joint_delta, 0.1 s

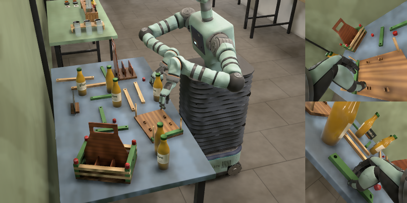R joints 88 18 -83 111 79 -120 149, 406 84 14, 0 0 -100, 100 6 0, 15, tips 13 25 104, 18 52 105, 3 52 105. L joints 23 81 -1 120 89 -118 117, 473 447 122, 0 0 -100, -70 -72 0, 34, tips 13 -16 104, 18 -63 106, 3 -63 105. Torso joints 177. Base. Camera 902 1743 1019, -23 -81 -54, -96 28 -1

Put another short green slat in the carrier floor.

R506502504503509496503485t501515495i499492497m500495498 L502504501500506498501501t500501500i500500500m500500500 B500500500
